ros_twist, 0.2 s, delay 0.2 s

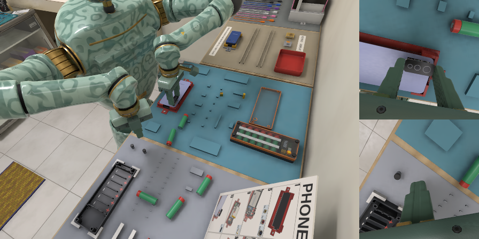R 420 -199 72, 0 1 -100, 41 91 0, 0. L 381 7 49, 1 0 -100, 29 -96 0, 41. Base. Camera 814 -371 610, -47 43 -77, 74 66 -9

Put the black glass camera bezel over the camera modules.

right_twist: {linear: {x: 0.000, y: 0.000, z: 0.000}, angular: {x: 0.00, y: 0.00, z: 0.00}}
right_gripper: {position: 0.000}
left_twist: {linear: {x: 0.000, y: 0.000, z: 0.000}, angular: {x: 0.00, y: 0.00, z: 0.00}}
left_gripper: {position: 0.039}
cmd_vel: {linear: {x: 0.000, y: 0.000}, angular: {z: 0.00}}
